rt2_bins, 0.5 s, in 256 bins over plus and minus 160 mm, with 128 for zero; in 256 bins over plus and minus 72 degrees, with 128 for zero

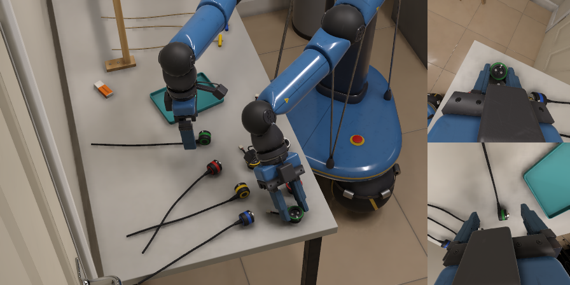R 707 -85 57, -4 6 -100, -88 -48 0, 94. L 786 226 23, 31 56 -77, 87 -49 0, 38. Camera 1650 583 1311, -56 -36 -75, -50 87 -4

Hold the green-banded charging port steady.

0 128 128 128 128 128 128 0 128 127 135 128 128 127 181
